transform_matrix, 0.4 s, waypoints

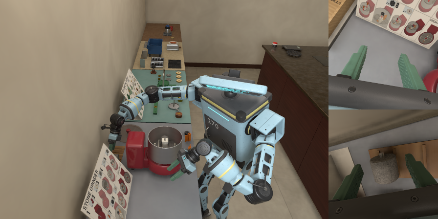R 650 -384 82, 37 18 -91, -56 -74 -37, 73. L 553 130 284, 66 -28 -70, -39 -92 0, 54. Base. Camera 1063 770 1197, -48 -68 -56, -82 57 2
right matrix: 0.740 -0.564 0.367 0.650 -0.651 -0.738 0.179 -0.384 0.170 -0.371 -0.913 0.082; gripper: 0.073
left matrix: 0.644 -0.388 0.660 0.553 -0.272 -0.922 -0.276 0.130 0.715 -0.002 -0.699 0.284; gripper: 0.054
base: 0.000 0.000 0.000

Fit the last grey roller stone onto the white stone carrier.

right matrix: 0.726 -0.578 0.373 0.633 -0.665 -0.727 0.168 -0.364 0.175 -0.370 -0.912 0.076
left matrix: 0.643 -0.388 0.660 0.553 -0.272 -0.922 -0.277 0.130 0.716 -0.002 -0.699 0.284
